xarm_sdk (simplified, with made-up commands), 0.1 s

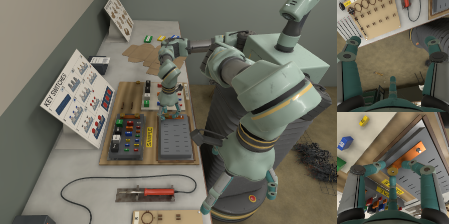R 453 -66 62, 0 0 -100, -12 99 0, 41, tips 0 -27 146, 25 17 146, -24 14 146. L 430 438 353, 0 0 -100, 0 -100 0, 142, tips 0 82 147, 71 -41 147, -71 -41 147. Base. Camera 617 606 754, -17 -69 -70, -98 21 4
right.set_servo_cartesian([452.9, -66.0, 62.5, -180.0, -0.1, -172.9])
right.set_gripper_position(246)
right.move_thumb(0.0, -27.4, 146.1)
right.move_index(24.9, 16.9, 146.2)
right.move_middle(-24.5, 14.1, 146.0)
left.set_servo_cartesian([430.3, 438.5, 353.3, 180.0, 0.1, -0.1])
left.set_gripper_position(850)
left.move_thumb(0.0, 82.0, 146.6)
left.move_index(71.1, -41.0, 146.5)
left.move_middle(-71.1, -41.0, 146.5)
base.move(0.0, 0.0, 0.0)

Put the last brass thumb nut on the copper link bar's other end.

right.set_servo_cartesian([453.0, -65.8, 62.7, -180.0, -0.1, -172.8])
right.set_gripper_position(238)
right.move_thumb(0.0, -27.5, 146.1)
right.move_index(23.6, 14.0, 146.7)
right.move_middle(-24.3, 14.4, 147.0)
left.set_servo_cartesian([430.3, 438.6, 353.2, 180.0, 0.1, -0.1])
base.move(0.0, 0.2, 0.0)
